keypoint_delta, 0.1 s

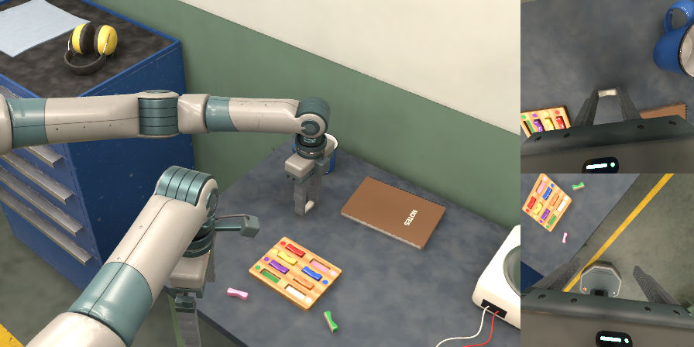R -106 818 576, 0 100 0, -10 0 -99, 128. L 102 1020 1019, -1 100 0, 65 1 76, 44. Camera 1889, -1 67 74, 100 1 0

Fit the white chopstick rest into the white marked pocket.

R500500500500500500500500500 L500500499496499497504500506
